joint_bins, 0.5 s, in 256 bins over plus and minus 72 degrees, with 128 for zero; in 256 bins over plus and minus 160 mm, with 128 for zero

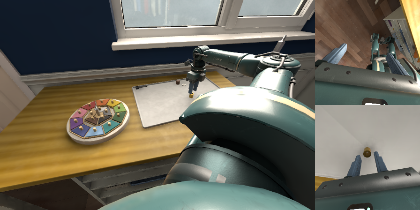R joints 82 100 -88 78 -87 85 -12, 287 -667 55, 0 0 -100, -17 -99 0, 36. L joints 12 140 24 100 -32 108 -154, 276 312 423, 0 0 -100, 0 -100 0, 110. Torso joints 373. Base. Head -52 40. Camera 81 -67 445, 47 -60 -64, -79 -61 0

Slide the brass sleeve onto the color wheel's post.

125 127 124 127 130 121 128 83 128 128 128 128 128 128 128 255 128 128 128 128 128 128
